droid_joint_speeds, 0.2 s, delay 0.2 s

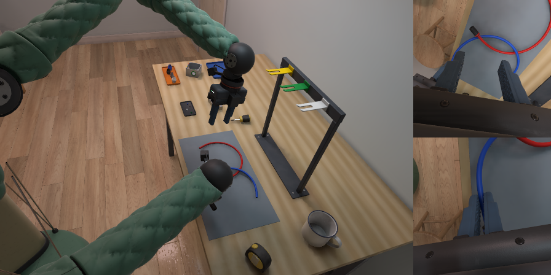R joints 88 -20 -100 66 -70 67 -74, 589 523 87, -28 26 -93, 45 89 11, 7. L joints 25 110 -34 110 119 -79 -21, 512 688 244, -6 -23 -97, 43 87 -23, 48. Torso joints 625. Camera 836 137 790, -40 59 -70, 80 60 5

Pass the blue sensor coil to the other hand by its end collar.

[0.17, 0.06, 0.15, 0.13, -0.12, 0.04, -0.52, 1.00, -0.13, -0.12, 0.42, -0.08, -0.04, -0.34, 0.09, 0.56, 0.000]
